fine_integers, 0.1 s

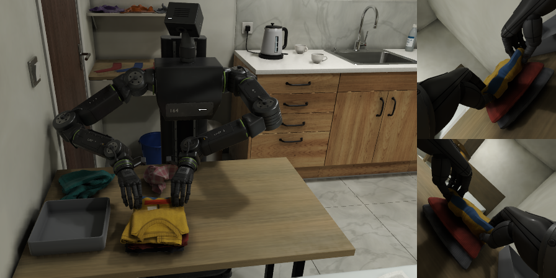R 569 -212 822, 48 14 -87, 83 26 50, 2, tips 15 36 103, 14 51 106, 4 49 106, -11 42 102, -23 44 92. L 573 -99 822, 47 -18 -86, -81 31 -50, 1, tips 15 -37 102, 13 -52 106, 3 -49 105, -11 -44 103, -23 -45 92. Base. Camera 1537 -170 1489, -89 16 -42, 16 99 2
56868,-21248,82175,16398,22270,5944,170,1485,3573,10300,1359,5131,10580,366,4875,10570,-1077,4176,10243,-2326,4399,9171,57281,-9927,82182,-15734,22877,-6153,118,1515,-3708,10236,1301,-5231,10550,294,-4941,10525,-1102,-4392,10271,-2291,-4541,9181,0,0,0

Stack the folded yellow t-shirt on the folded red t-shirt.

56942,-21265,82183,16416,22275,5929,0,1650,5802,9146,1659,3281,9880,389,4013,10165,-1077,4323,10244,-2322,4497,9172,57353,-9945,82198,-15751,22872,-6146,0,1588,-5640,9168,1651,-3431,9900,394,-4191,10175,-1093,-4446,10255,-2291,-4638,9181,-2,2,1
